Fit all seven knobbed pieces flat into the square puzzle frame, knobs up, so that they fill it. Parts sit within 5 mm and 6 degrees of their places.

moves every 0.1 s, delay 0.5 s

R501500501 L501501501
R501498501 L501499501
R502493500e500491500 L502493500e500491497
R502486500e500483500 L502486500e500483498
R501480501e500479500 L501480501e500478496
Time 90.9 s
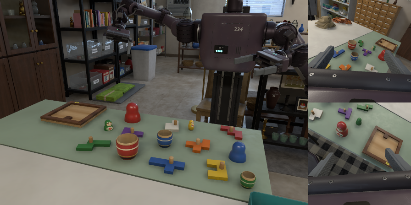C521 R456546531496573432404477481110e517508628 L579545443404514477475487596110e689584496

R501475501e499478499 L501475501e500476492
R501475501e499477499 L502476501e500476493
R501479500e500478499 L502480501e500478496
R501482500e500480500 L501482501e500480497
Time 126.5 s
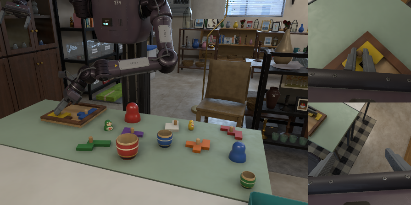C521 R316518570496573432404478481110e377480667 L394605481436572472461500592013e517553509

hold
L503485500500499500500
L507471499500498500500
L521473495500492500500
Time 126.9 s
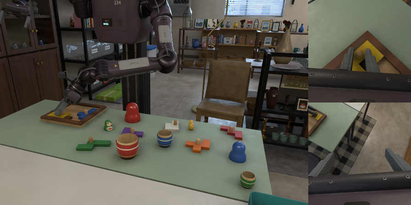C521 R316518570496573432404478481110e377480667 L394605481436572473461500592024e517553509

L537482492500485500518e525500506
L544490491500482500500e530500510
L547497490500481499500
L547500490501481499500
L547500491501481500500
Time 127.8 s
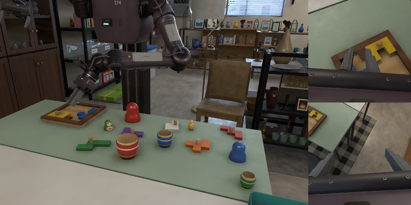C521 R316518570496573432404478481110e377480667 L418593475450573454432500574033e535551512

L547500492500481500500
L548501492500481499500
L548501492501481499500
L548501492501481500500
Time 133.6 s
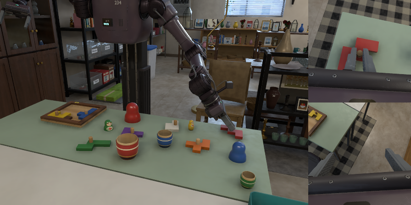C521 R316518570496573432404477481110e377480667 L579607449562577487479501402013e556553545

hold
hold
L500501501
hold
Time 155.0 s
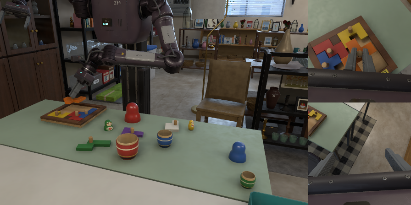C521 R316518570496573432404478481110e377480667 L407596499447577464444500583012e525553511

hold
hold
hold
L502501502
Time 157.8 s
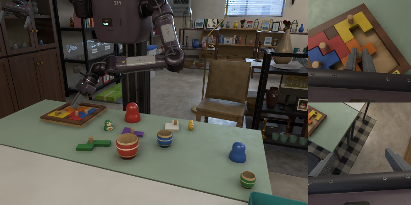C521 R316518570496573432404478481110e377480667 L408605498447577464444500583012e526552509

hold
hold
L501486500
L502471500
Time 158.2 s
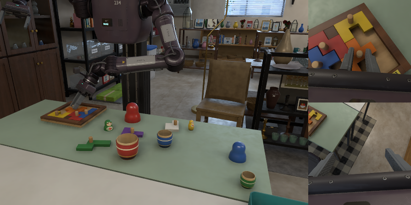C521 R316518570496573432404478481110e377480667 L408605498447577464444500583024e526552509

L507463499500501499500
L515461497501503499518
L529470492501505498500e510510518
L543483488501507497500
L549493487502508496500
L550499487502508496500
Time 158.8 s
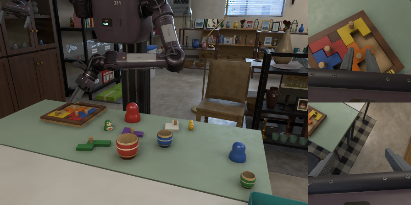C521 R316518570496573432404478481110e377480667 L408596498447577465444500583024e526552510

L550501487502508496500
L550501487502508496500e537474501
L549500487502509496500e536472503
L549500488502509496500
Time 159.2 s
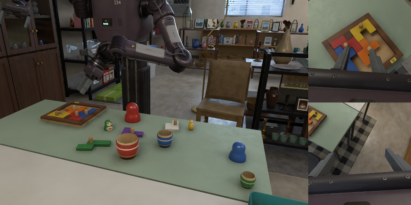C521 R316518570496573432404478481110e377480667 L422584494446579470452500588042e532554515

L550501487502508496500
L550501486501508496500
L549501486501509496500
L549501487501509496500
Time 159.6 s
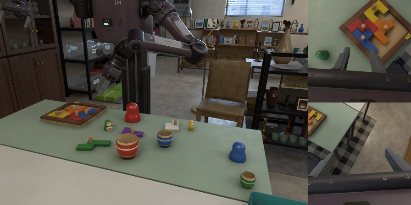C521 R316518570496573432404478481110e377480667 L444584488448583479463500593042e550544516

L549502487501508496500
L549503487501508496500
L549503486500508496500
L549503486500508496500
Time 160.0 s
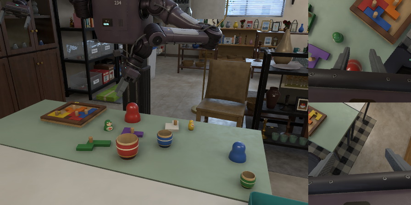C521 R316518570496573432404478481110e377480667 L465583481451586488476500597042e565528520

L549504487500508496500
L550505487500509496500
L549505486500509496500
L548507487500508496500
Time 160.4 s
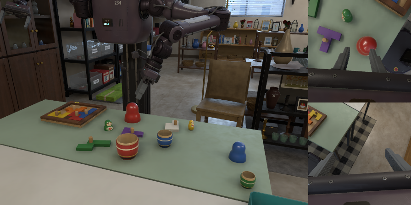C521 R316518570496573432404477481110e377480667 L487584475455589495489500599042e575509523

L544515488500507496500
L537522490500506496500
L521527495
L507527499
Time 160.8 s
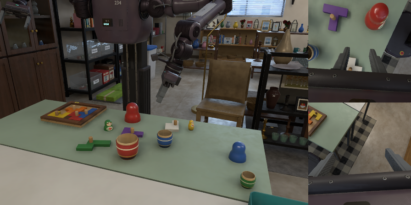C521 R316518570496573432404477481110e377480667 L509585469461592501502500600042e576491524

L501518501
hold
hold
hold
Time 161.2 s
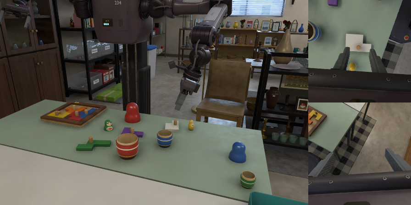C521 R316518570496573432404477481110e377480667 L526592464466594504512500599042e576495523

hold
L500501500
L498505500
L495513501
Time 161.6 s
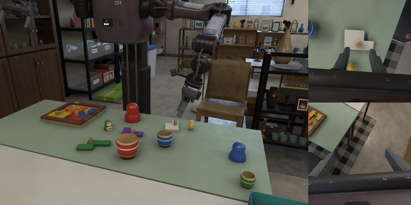C521 R316518570496573432404477481110e377480667 L527598464466594504512500599042e576505524

L493518501499501500500
L493519500
L494517501
L496514501
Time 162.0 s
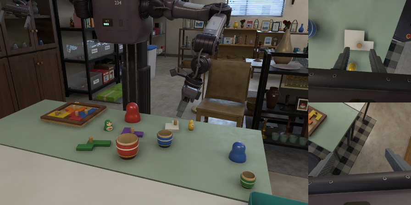C521 R316518570496573432404477481110e377480667 L527598464466594504512500599042e576505524

L498509500
hold
hold
L501501501500500500460
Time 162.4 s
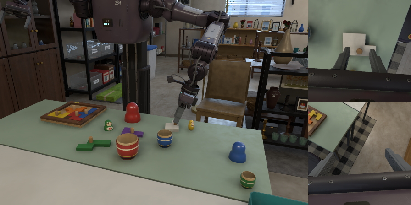C521 R316518570496573432404477481110e377480667 L524606464466594504513500599042e574515524

L501501501500500500460
L500501501500500500460
hold
L500500501500500500463
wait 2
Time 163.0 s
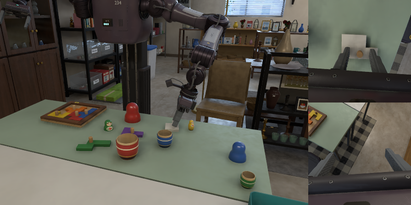C521 R316518570496573432404477481110e377480667 L523609464466594504513500599042e573517524

hold
L500500500
L500496500
L500490501
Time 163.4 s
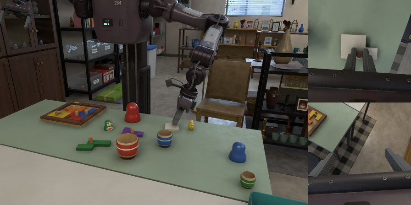C521 R316518570496573432404477481110e377480667 L523609464466594504513500599013e573517524

L500485501
L500482501
L501482501
L500486500
L500493501
L500498501
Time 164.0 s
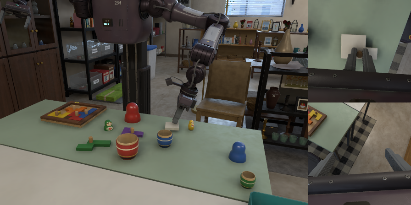C521 R316518570496573432404477481110e377480667 L523606464466594504513500599012e574515524

hold
hold
L500485500
L499469501499499500500
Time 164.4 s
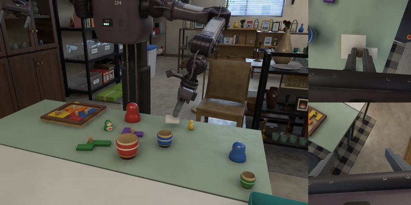C521 R316518570496573432404477481110e377480667 L523599464466594504513500599012e575508524

L488463506500496500500
L474466512500493500500
L463478516500489500500
L457491519500486501500
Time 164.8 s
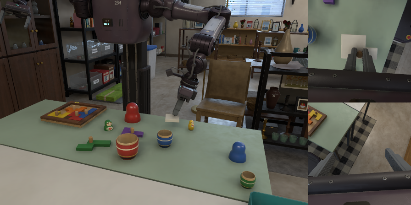C521 R316518570496573432404477481110e377480667 L523597464466594505513500599012e575508524

L454497520500485501500
L454499520500485500500
L455499519500485500500
L455498519500485501500e486567492
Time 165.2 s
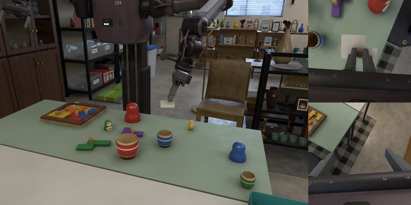C521 R316518570496573432404477481110e377480667 L516582467467594501505501600012e575487523

L455499520500485500500e477551482
L454500520500485500500e471537474
L455499519500486500500e466528469
L458499519500486500500e463518465
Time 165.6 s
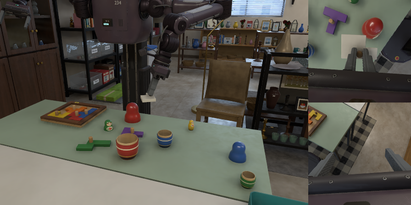C521 R316518570496573432404477481110e377480667 L495581476467594493482500598012e576497523

L460500518500487500500e461502460
L461501517501488501500e458487458
L461501518501487501500e451477456
L459501520500486500500e438472455
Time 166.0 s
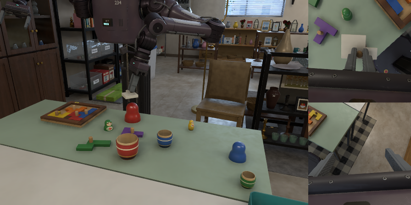C521 R316518570496573432404477481110e377480667 L474580484469594486460500591012e567521517

L457502520500485500500e427468461
L456503520500485500500e421466471
L457503520500485500500e419466483
L457503521500485500500e421471494
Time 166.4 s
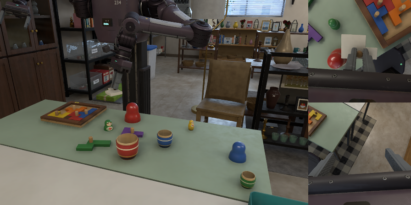C521 R316518570496573432404477481110e377480667 L456579492472594481442500582012e550523500

L456503521500485500500e422471505
L456504522501485500500e426468513
L458509520501485501500e433471521
L464521518500488501500e443479526
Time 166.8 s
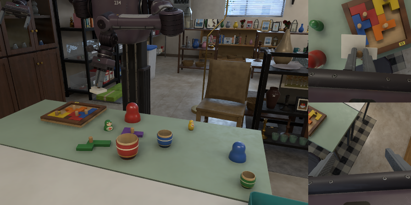C521 R316518570496573432404478481110e377480667 L436580500477594474426500567012e519511483

L475530513500492501500e457492523
L488534506500496501500e476507514
L498533502
L502527501
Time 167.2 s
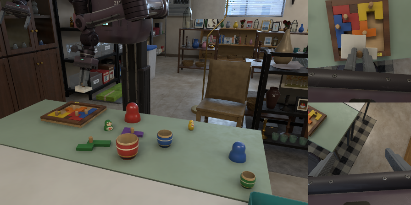C521 R316518570496573432404478481110e377480667 L416582509485594470412501548012e485498485

L501517501
L501508502500500500500
hold
hold
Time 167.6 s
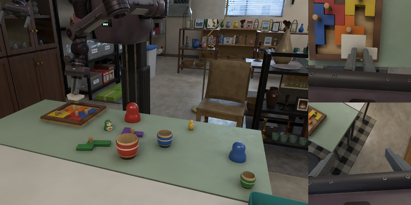C521 R316518570496573432404478481110e377480667 L406595513488594468407501538012e466495494

L501500500
hold
hold
L501500499
